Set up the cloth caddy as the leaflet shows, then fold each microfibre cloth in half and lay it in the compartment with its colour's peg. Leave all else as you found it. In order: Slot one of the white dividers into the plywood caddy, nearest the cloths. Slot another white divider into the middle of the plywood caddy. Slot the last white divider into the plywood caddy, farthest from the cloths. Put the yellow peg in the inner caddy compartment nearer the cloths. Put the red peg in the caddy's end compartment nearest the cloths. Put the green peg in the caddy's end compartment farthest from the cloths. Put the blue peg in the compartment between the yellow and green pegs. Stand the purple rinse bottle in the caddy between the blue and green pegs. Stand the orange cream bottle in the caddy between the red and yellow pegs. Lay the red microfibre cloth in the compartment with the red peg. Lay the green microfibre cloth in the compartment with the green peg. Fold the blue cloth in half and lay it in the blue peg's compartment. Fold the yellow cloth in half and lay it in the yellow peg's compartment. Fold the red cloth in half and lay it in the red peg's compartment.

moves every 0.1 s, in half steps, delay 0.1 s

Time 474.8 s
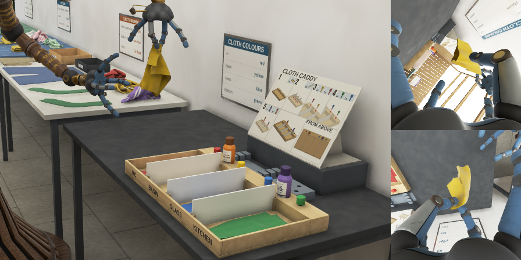C516 R462573822500600500547500588001t500496676i641500660m499516678r361500661e360517835 L417624846589500453547501589095t500557679i640500661m500443679r361500661e273574919

hold
hold
hold
hold
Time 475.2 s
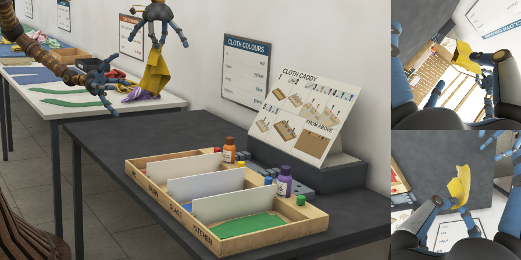C516 R462573822500600500547500588001t500496676i641500660m499516678r361500661e360517835 L417624846589500453547501589095t500557679i640500661m500443679r361500661e273574919

hold
hold
hold
hold
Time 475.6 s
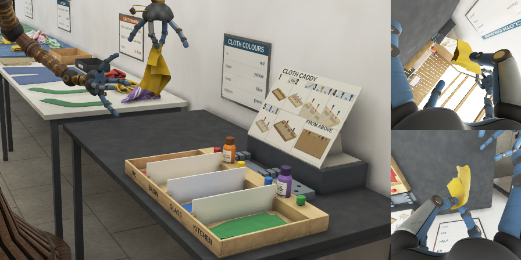C516 R462573822500600500547500588001t500496676i641500660m499516678r361500661e360517835 L417624846589500453546501589095t500557679i640500661m500443679r361500661e273574919

hold
hold
hold
hold
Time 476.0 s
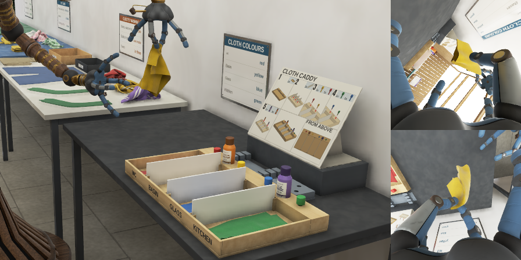C516 R462573822500600500547500588001t500496676i641500660m499516678r361500661e360517835 L417624846589500454546501589095t500557679i640500661m500443679r361500661e273574919

hold
hold
hold
hold
hold
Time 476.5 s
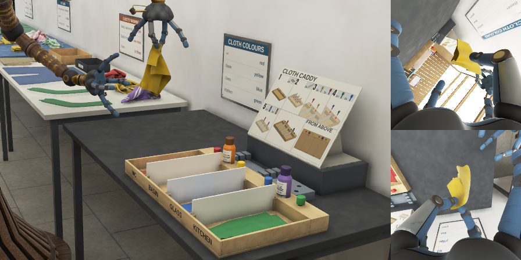C516 R462573822500600500547500588001t500496676i641500660m499516678r361500661e360517835 L417624846589500453547501589095t500557679i640500661m500443679r361500661e273574919

hold
R498498496500502500500
R498498496500504500500 L502496498
R496498498500508500500 L504496498
R496498498500512500500 L504496498
R494498499502514500500 L506494497
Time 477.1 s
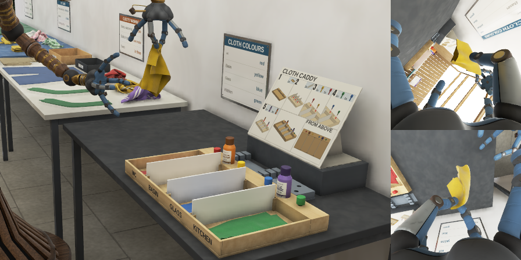C516 R462573822500600500550500587001t500496676i641500660m499516678r361500661e359517835 L418623846589500453547501589095t500557679i640500661m500443679r361500661e273574919

R494500497502516500500 L506494499
R494500497500516500500 L506494499
R494498499500516500500 L508494499
R494498499500516500500 L508494497
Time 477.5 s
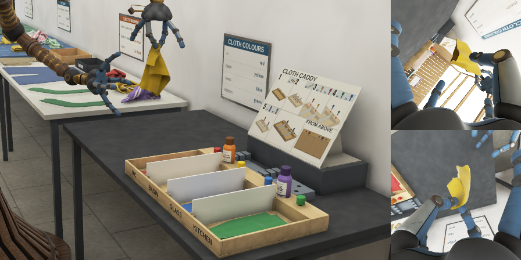C516 R461573822500600500560500580001t500496676i641500660m499516678r361500661e358518835 L419623846589500453547501589095t500557679i640500661m500443679r361500661e274574919

R494498499500516500500 L506494497
R494498497500516500500e502494500 L506494497
R494498497500518500500 L506494499502500498500
R494498499500518500500 L508494499
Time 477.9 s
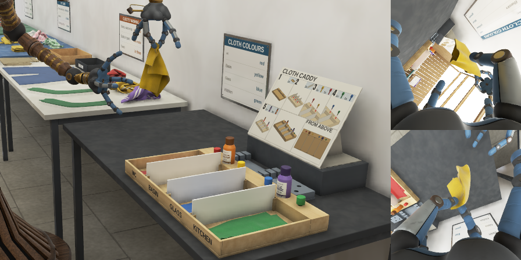C516 R460573822500600500570500572001t500496676i641500660m500516678r361500661e357517835 L421622846588500453547501588095t500557679i640500661m500443679r361500661e275574919

R494500499500516500500 L508494499
R496498498500516500500 L506494499
R494498499500516500500 L506496499
R494498499502516500500 L508496497
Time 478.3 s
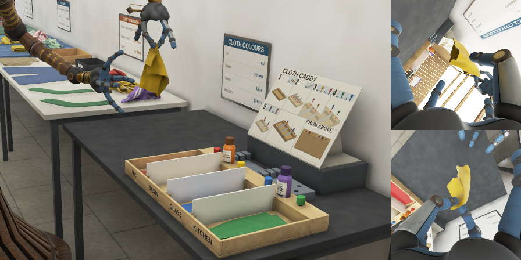C516 R459573823500600500579500562001t500496676i641500660m500516678r361500661e356517835 L423621847588500453547500588095t500557679i640500661m500443679r361500661e277574919

R494498497502516500500 L506494497
R494498497500516502500 L506494497
R494498499500516502500 L508494499
R496500498500516500500e496492502 L508494499
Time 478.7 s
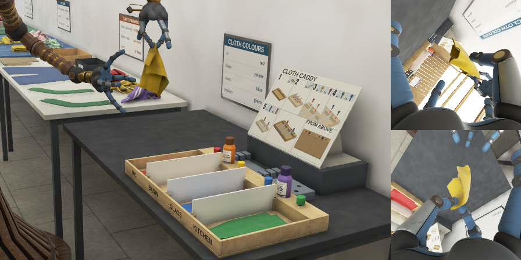C516 R458573823500600500586500551001t500496676i641500660m500516678r361500661e355517835 L424620847588500453547500588095t500557679i640500661m500443679r361500661e278574919

R494500499500516500500 L506494499e509500505
R492496499500516500500 L506492499e510494503
R494496499500516500500 L506492497e512492503
R496502496500516500500 L506496497e510498503
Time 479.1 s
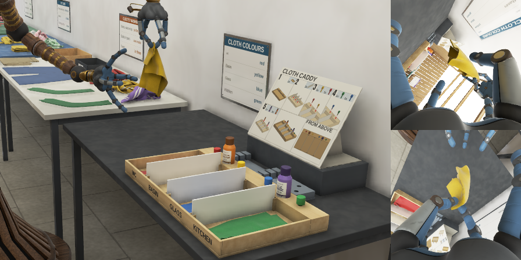C516 R457573824500600500591500541001t500496676i641500660m500516678r361500661e354515836 L426619847588500453547500588095t500557679i640500661m500443679r361500661e279574920

R496500496500518500500 L508494499e508498503
R494498499500518500500 L508494499e510498503
R494498499500516500500 L506494497e510498503
R494498497500516500500 L506494497e510498503
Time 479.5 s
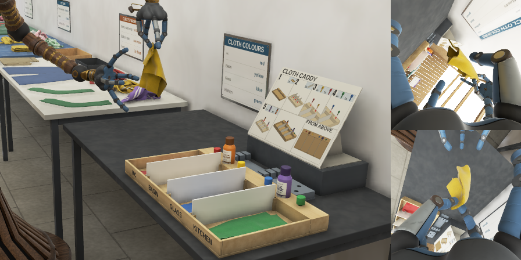C516 R455573824500600500596500527001t500496676i641500660m501516678r361500661e353515836 L428618848588500453547500588095t500557679i640500661m500443679r361500661e280574920

R494498497500516500500 L506494497e510498501
R494498499500516500500 L508494499e510498501
R494500499500516500500 L508496499e510496503
R494500499500514500500 L506496497e510496503
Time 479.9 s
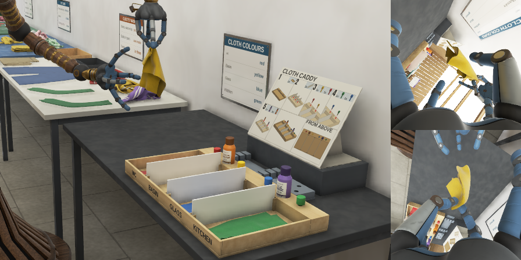C516 R454573824500600500599500514001t500496676i641500660m501516678r361500661e352515836 L430617848588500453547500588095t500557679i640500661m500443679r361500661e281574920

R496498498500512500500 L504494498e506498503
R496498496500508500500 L502496498e506498501
R498498496502506500500 L502496498e506498501
Le506496503
